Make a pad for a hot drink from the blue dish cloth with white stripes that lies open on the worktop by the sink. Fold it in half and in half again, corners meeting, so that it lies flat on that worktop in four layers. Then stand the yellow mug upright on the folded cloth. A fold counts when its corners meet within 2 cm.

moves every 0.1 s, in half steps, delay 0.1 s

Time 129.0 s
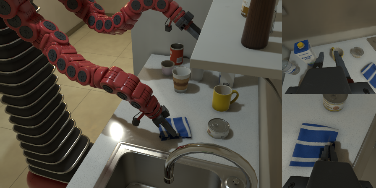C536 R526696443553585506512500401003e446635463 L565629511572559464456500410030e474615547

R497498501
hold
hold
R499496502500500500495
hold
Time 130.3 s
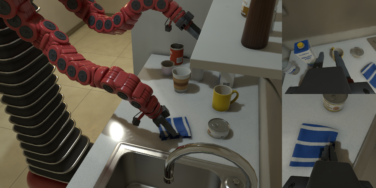C536 R526696443552585507512500401002e446634463 L565629511572559464456500410030e474615547

R478484500
R475490501
R480498499
hold
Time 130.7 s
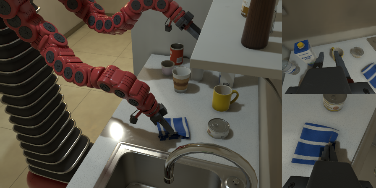C536 R523694443553585505511499401002e442636462 L565629511572559464456500410030e474615547

hold
hold
R497496501
R499496502
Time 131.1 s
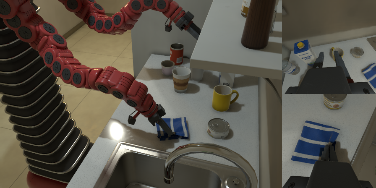C536 R522694443553585506511500401002e441637462 L565629511572559464456500410030e474615547

R506498501
R515498501501502498500
R517502502
R512508503500502500510
R505506504500500500508
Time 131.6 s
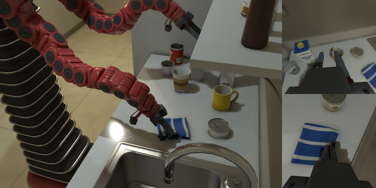C536 R524694442553585506511500401002e443636462 L565629511572559464456500410030e474615547

hold
hold
R497496501500500500507
hold
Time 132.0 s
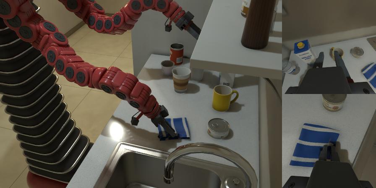C536 R525696443553585506511500401010e444636463 L565629511572559464456500410030e474615547

R499492502
R499484502
R497476501500502500500
R496474498499506502500
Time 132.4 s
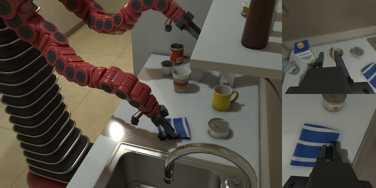C536 R525695443553585506511500401017e444635463 L565629511572559464456500410030e474615547

R495474497499514502504
R491476496500522504500
R486480491500528504500
R484486492500530504500
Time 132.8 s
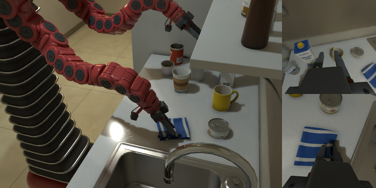C536 R524691442552585502504500400021e443634464 L565629511572559464456500410030e474615547

R483490489500530504503
R486492493500526504500
R489494495501520503500
hold
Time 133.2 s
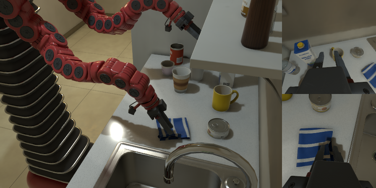C536 R522689441549587493486500401024e442633466 L565629511572559464456500410030e474615547

hold
R497498501499502502500
hold
hold
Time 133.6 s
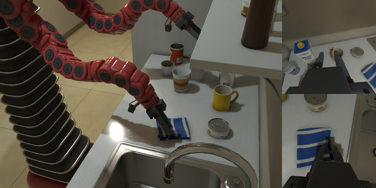C536 R521689440548587491481500402024e442633466 L565629511572559464456500410030e474615547

hold
R481500498503494495500
R464502496504490487500
R444506493505484480500
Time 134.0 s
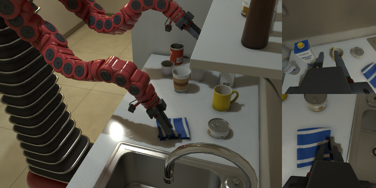C536 R521689440548587491481500402024e442633466 L565629511572559464456500410030e474615547

R436510495506482478500
R437522496508486484500
R454528498507492490500
R479528498
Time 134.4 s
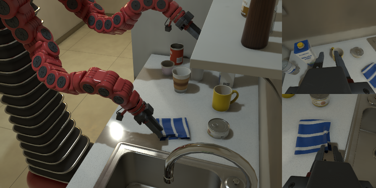C536 R511691439558582498490505401024e424641457 L565628511572559464456500410030e474615547

R501520498504498497500
R513512500
R518508500
R516506499
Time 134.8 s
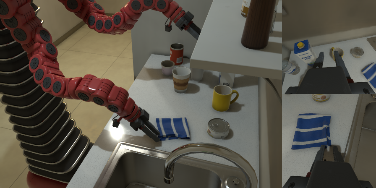C536 R509696438559580501492508401024e422645456 L565629511572559464456500410030e475615547

R513506500
R509506500
R506506501
hold
